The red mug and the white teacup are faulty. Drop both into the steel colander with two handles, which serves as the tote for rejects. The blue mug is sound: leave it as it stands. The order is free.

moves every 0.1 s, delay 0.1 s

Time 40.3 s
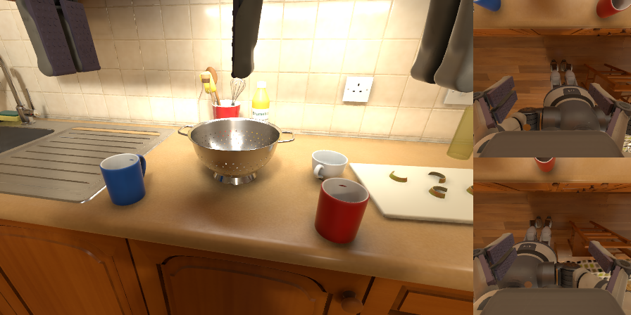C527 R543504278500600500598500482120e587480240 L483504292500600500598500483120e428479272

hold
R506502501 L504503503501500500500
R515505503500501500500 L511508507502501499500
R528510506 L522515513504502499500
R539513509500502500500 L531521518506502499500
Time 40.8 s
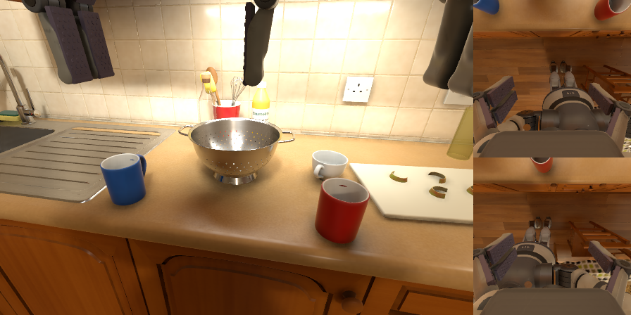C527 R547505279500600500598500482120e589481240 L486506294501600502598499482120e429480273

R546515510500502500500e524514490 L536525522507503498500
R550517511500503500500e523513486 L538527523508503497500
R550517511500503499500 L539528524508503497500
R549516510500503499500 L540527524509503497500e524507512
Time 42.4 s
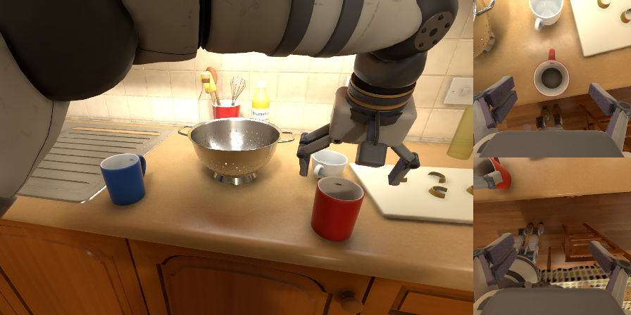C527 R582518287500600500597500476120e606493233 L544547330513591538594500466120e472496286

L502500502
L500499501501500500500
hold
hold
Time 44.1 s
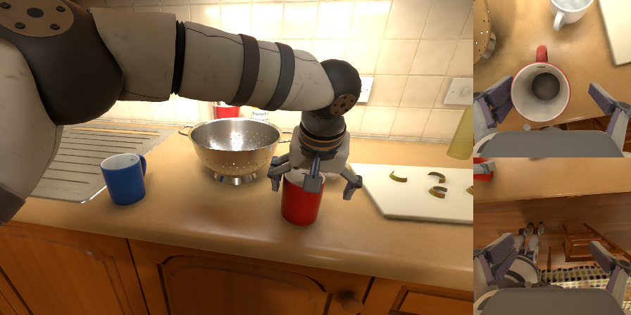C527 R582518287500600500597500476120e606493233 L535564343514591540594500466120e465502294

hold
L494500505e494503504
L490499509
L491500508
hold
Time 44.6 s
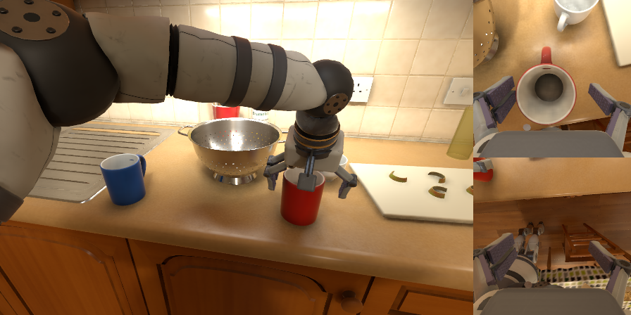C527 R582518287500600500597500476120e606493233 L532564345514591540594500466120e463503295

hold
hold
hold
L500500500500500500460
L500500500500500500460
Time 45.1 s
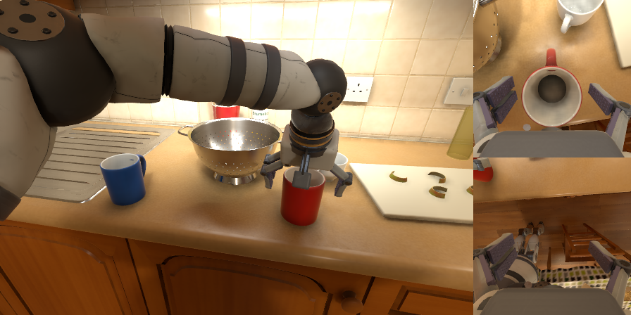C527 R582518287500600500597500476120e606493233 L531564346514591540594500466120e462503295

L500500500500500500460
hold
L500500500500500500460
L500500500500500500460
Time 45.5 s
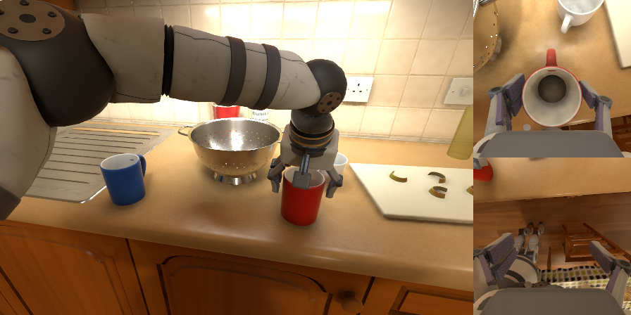C527 R582518287500600500597500476120e606493233 L531564346514591540594500466076e462503295

L500500500500500500460
L500500500500500500490
L500495500500500500490
L500487500500500500490
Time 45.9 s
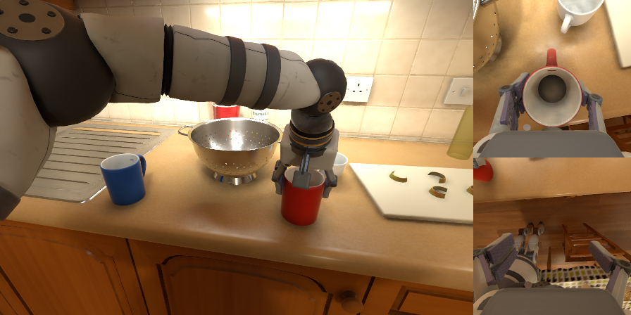C527 R582518287500600500597500476120e606493233 L531563345514591540594500466076e462503295

L500474500
L500464500502500499500
L499456502
L497452504503500499500e501489493
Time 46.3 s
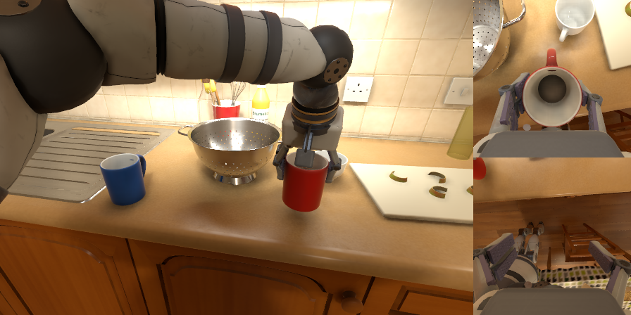C527 R582517287500600500597500476120e606493233 L531553346515590541594500466076e462500293

L496452506503500499500
L494456508503500499500
L494461508
L495470507502500499500
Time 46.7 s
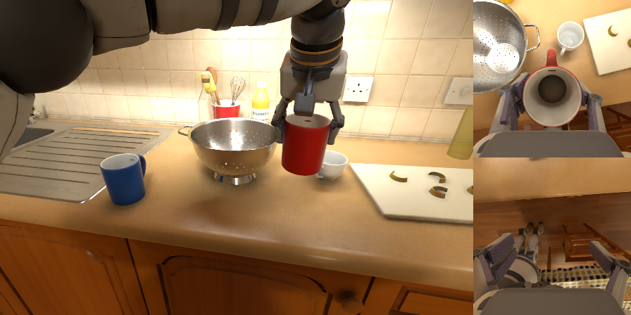C527 R582517287500600500597500476120e606493233 L529534348516589543594500466076e463496290

L497481504
L498492502
hold
hold
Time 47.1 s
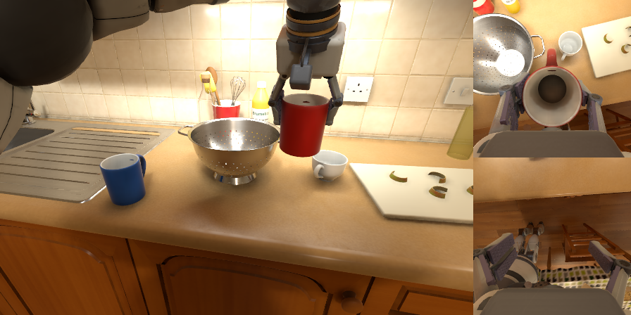C527 R582518287500600500597500476120e606493233 L528527349517588545594500465076e464494288

L500499500
L499499501
L493499508501500500500
L485499518
L474500530502500499500
L467500538502500499500
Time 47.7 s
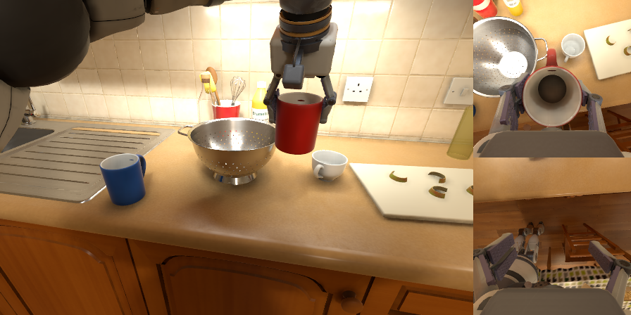C527 R582517287500600500597500476120e606493233 L525527353517588545594500466076e463495289

L463499543503500499500
L462499544503499499500
L462500544504499499500
L463502544505500499500
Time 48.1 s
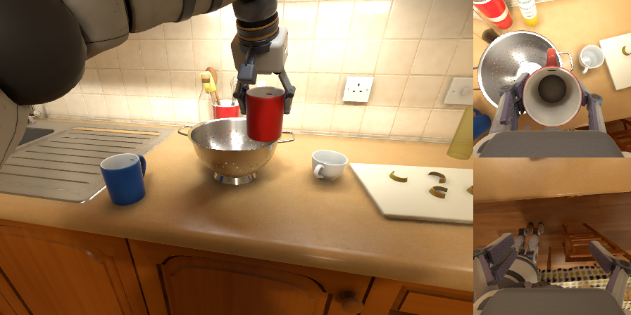C527 R582517287500600500597500476120e606493233 L511527369518586548594499465076e458499294

L465512542506500499500
L469524537506499499500
L479538525503499499500e475518514
L490547512
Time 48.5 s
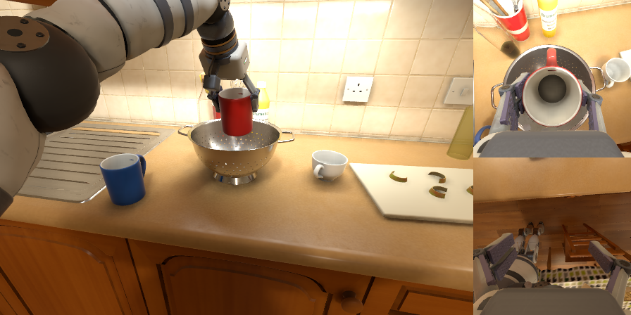C527 R582518287500600500597500476120e606493233 L496533386519582553594500466076e455506299

L498546503
L500539499
R500500499 L501529498
L501521498
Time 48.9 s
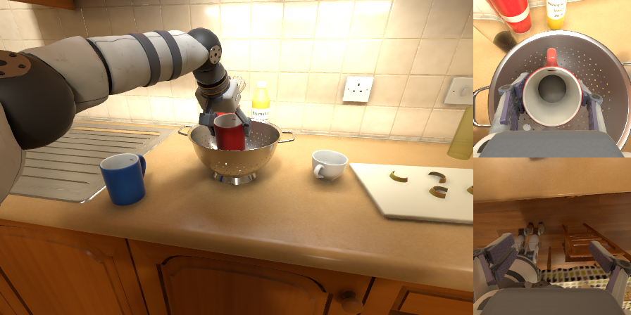C527 R582517287500600500597500476120e606493233 L494550389519582554594500466076e446512302

L501511499
hold
L500499499
hold
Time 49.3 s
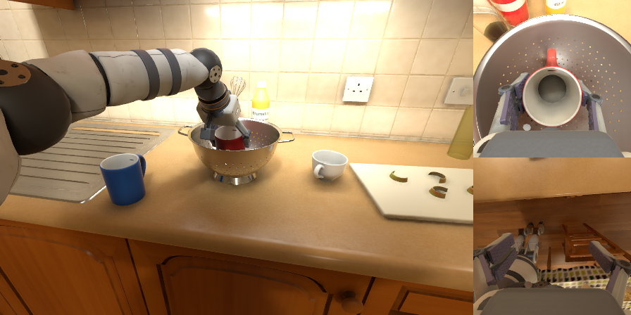C527 R582517287500600500597500476120e606493233 L494556389520582554594500466076e444513303

hold
L500500500500500500540
L500500500500500500540
L500500500500500500540
L500499500500500500540
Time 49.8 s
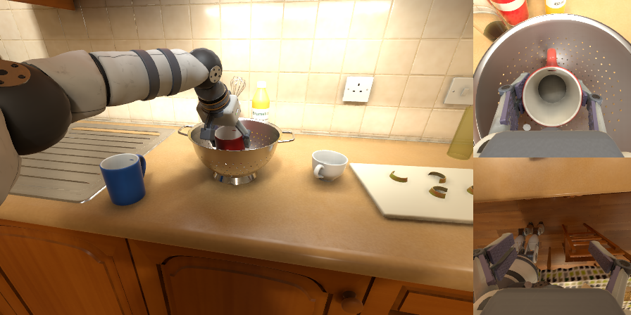C527 R582518287500600500597500476120e606493233 L494556389520582554594500466076e444513303

L500500499500500500537
hold
L500500500
hold
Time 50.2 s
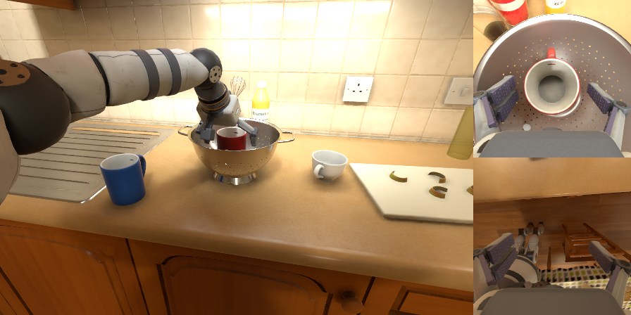C527 R582518287500600500597500476120e606493233 L494556389520582554594500466116e444513303

R499502505501500500500 L500494500
R496505514503499499500 L500484500499499500500
R493510526505498499500 L497471497498498501500
R490515537507497499500 L492460493497496501500
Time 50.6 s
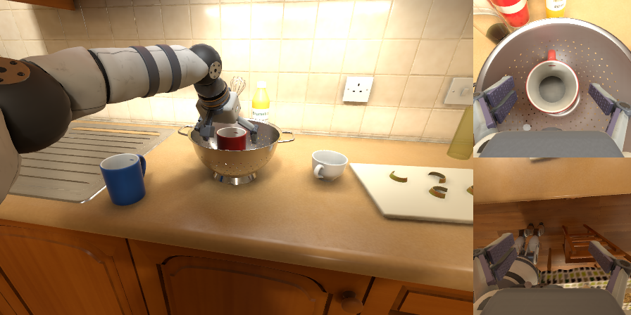C527 R581519291500600502597500477120e605492235 L494552389519582553594499467120e446511302

R488518546509497499500 L483457484497496501500e494481492
R487519549510496499500 L473464475497496501500
R487520551511496499500e492506525 L464472468496495501500
R487521551512496499500 L461478463496495501500
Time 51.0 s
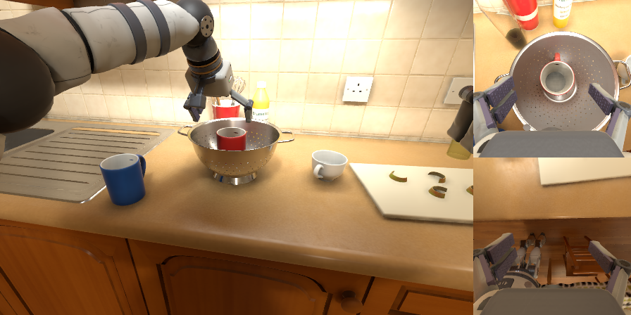C527 R577525307501599511598501481120e601493242 L488538383516584552596500471120e442505299

R487520551512496499500 L461481462495495501500
R487519552512496498500 L460479462495496501500
R486519551512496498500 L459481462495496501500
R487520551512496499500 L460482462495495501500
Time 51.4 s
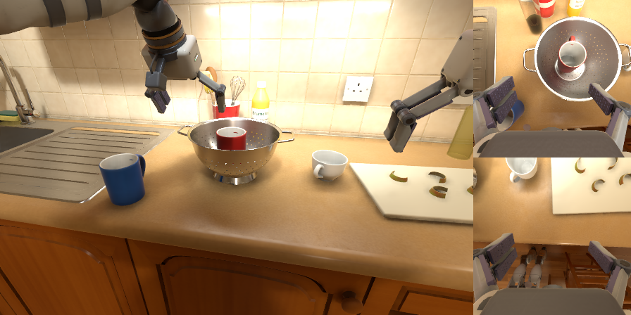C527 R571535330502596527599501487120e595495255 L470528366511587548598499478120e420495287

R488520551511496499500e487514526 L461482463495495502500e469495478
R487520552511496499500e485516526 L461481463495496502500
R486520552512496499500e484517526 L465484468495496501500
R486519552512496499500 L472488475496497501500
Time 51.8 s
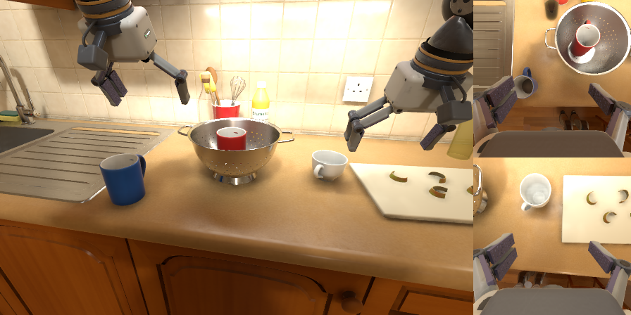C527 R565543350502592539600501492120e588501267 L455521351507589545599500484120e407494277

R488520550512497499500 L483493484497498501500
R488519550512497498500
R489516544511497498500 L498500498
R491512535508497499500
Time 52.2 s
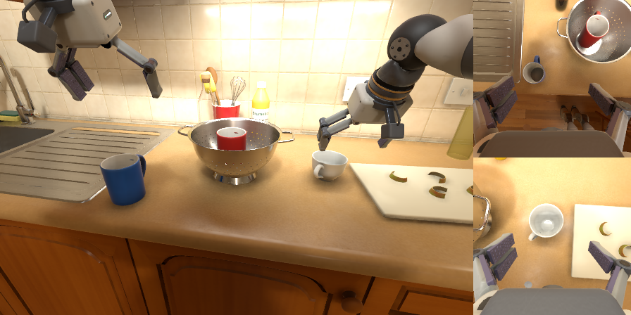C527 R560550368501586550600501497120e580507275 L449518346506590543599500487120e405494275

R495507522506498499500
R498503510
hold
R500500501
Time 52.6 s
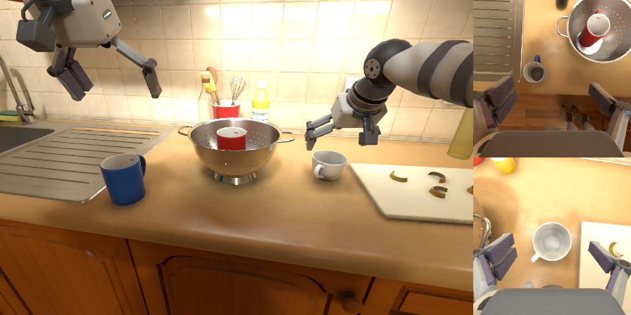C527 R558554378501582557600499499120e574513280 L449518346506590542599500487120e405494275

L500500500
hold
R500501501
R500510503
R500520506
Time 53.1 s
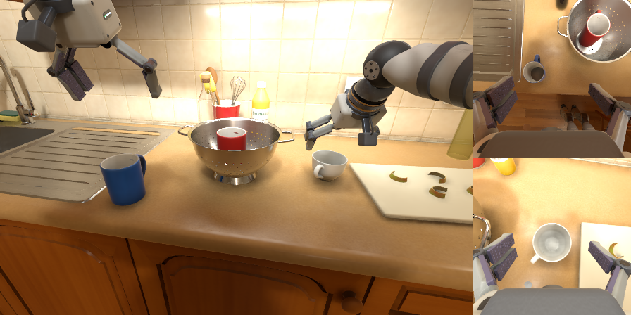C527 R558554378501582557600499499120e574513280 L449518346506590542599500487120e405494275

R500529509
R500531511
R500528509
R500521507
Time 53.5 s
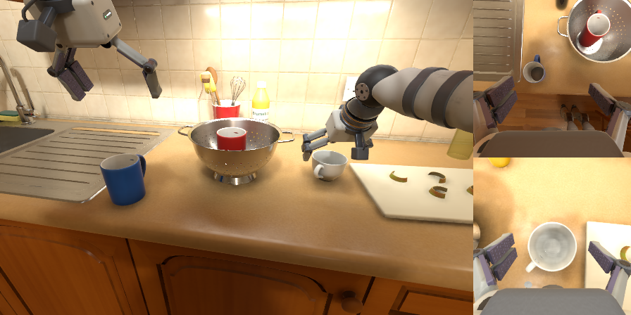C527 R558564381501582557600499499120e572519283 L449518346506590542599500487120e405494275

R501511504
R500504501
hold
hold
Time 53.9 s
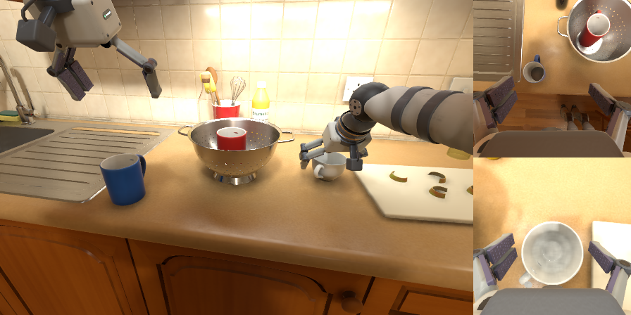C527 R558570383501582557600499499120e571522284 L449518346506590542599500487120e405494275

hold
R500500500500500500460
R500500500500500500460
R500500500500500500460
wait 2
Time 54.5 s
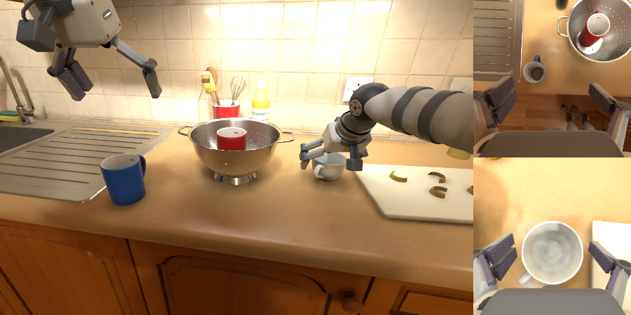C527 R558570383501582557600499499114e571522284 L449518346506590542599500487120e405494275

R500500500500500500460
R500500500500500500460
R500500500500500500490
R500495500500500500490
R500487500500500501490e501498499
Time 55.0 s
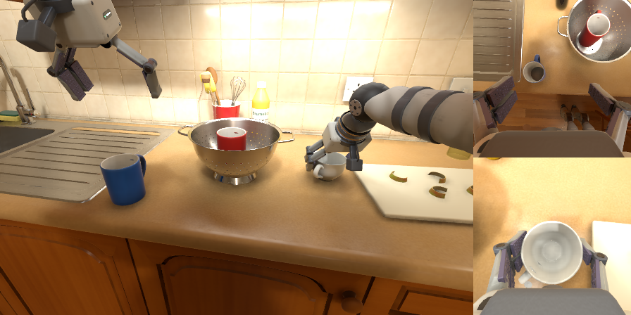C527 R558570383501582557600499499085e571522284 L449518346506590542599500487120e405494275

R500473498502499501500e506491496
R499462495504498500500
R496453494506497500500
R489452495507497501500
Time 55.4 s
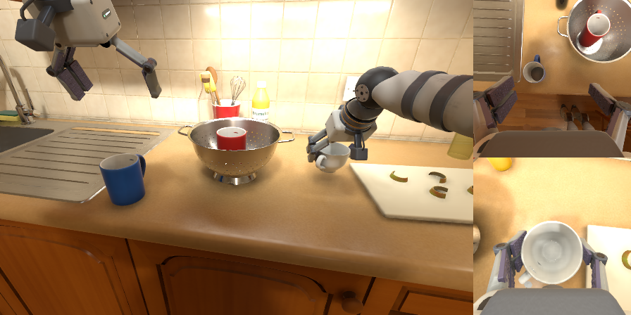C527 R557558382500580560600500501085e574515281 L449518346506590542599500487120e405494275

R483454499507497501500
R479457502506496501500
R479463503505497501500
R483470502505498500500
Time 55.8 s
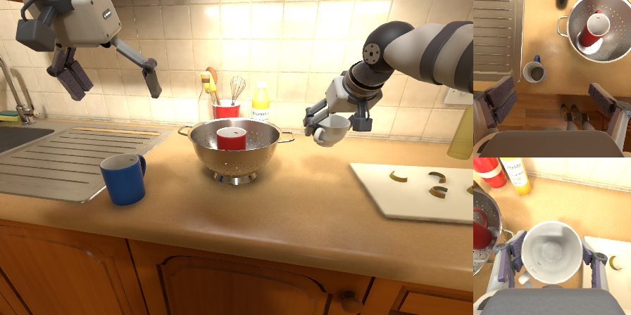C527 R551540381495574567600501506085e571508279 L449518346506590542599500487120e405494275

R488482501
R495492501502499500500
hold
hold
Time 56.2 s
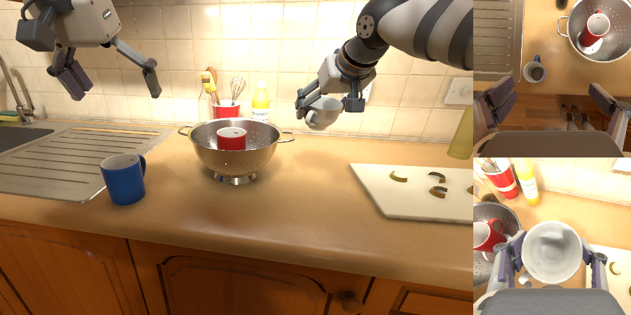C527 R547533382494571570600500508085e569506278 L449518346506590542599500487120e405494275

hold
R490499499501499500500
R478499498502499500500e497499499
R464499496504498500500
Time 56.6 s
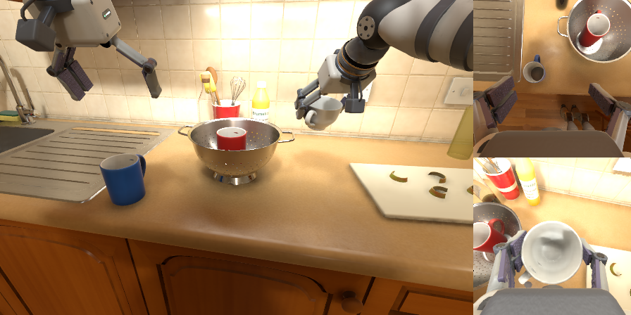C527 R544533382494571571600501508085e568506278 L449518346506590542599500487120e405494275

R455499494505497501500
R449500493506497501500
R447500494506497501500
R445500494506496501500e478495500
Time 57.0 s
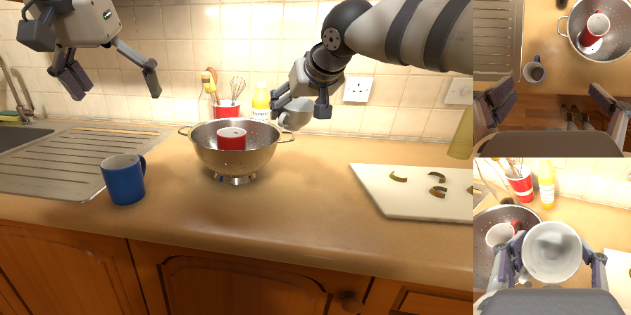C527 R528533380491566575599500511085e565503278 L449518346506590542599500487120e405494275

R447502494506496500500e476497501
R457513494506497500500e482499501
R470525496505497501500e491503503
R485530498
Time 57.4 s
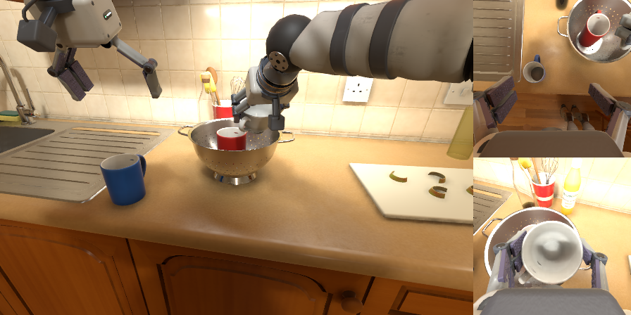C527 R506537377488558580599500515085e555502278 L449518346506590542599500487120e405494275

R495530499
R500524499
R501522500
R500513502
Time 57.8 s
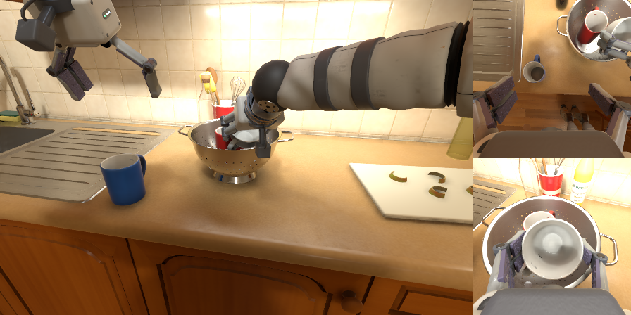C527 R504546377486557581599501517085e555504279 L449518346506590542599500487120e405494275

hold
R500498499
hold
hold
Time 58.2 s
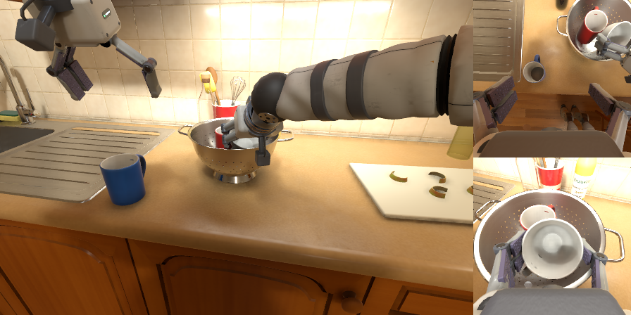C527 R503549377486557581599500517085e554505279 L449518346506590542599500487120e405494275

hold
R500499499500500500512
hold
R500500500
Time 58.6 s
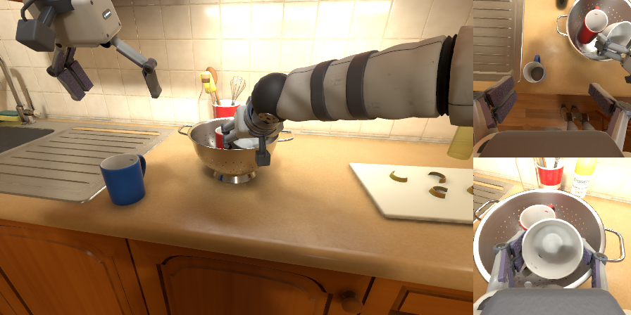C527 R504550377486557581599500517085e554505279 L449518346506590542599500487120e405494275

hold
hold
hold
R500499500
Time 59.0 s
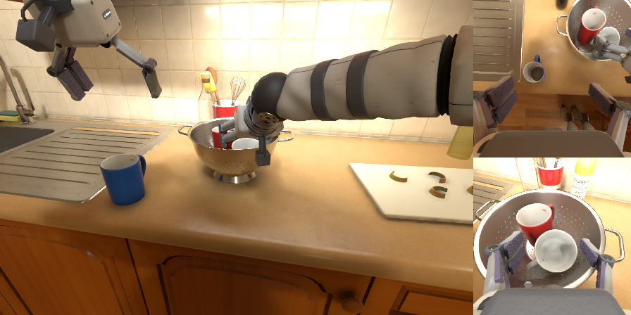C527 R504549377486557581599500517097e554505279 L449518346506590542599500487120e405494275

R501491500498500499500
R501481499495501499500
R501470495492501498500
R500463490490500498500
